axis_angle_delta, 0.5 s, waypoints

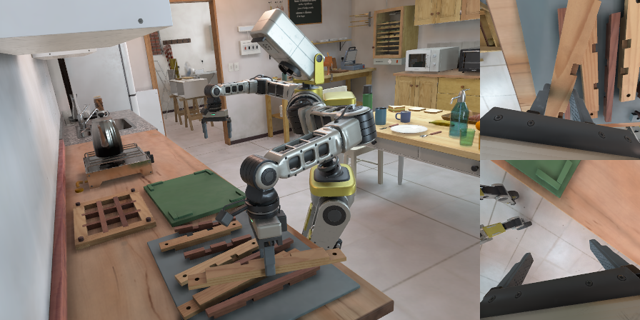R 471 -199 150, 0 0 -100, 100 -9 0, 110. L 119 697 96, 0 0 -100, 36 -93 0, 38. Base. Camera 4 1318 544, 23 -92 -32, -97 -21 -10

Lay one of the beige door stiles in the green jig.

right position: 0.0 0.0 0.0
left position: 7.4 -7.1 0.1; rotation: -0.01 0.00 -1.00 36.3; gripper: 2.8
base: 0.0 0.0 0.0
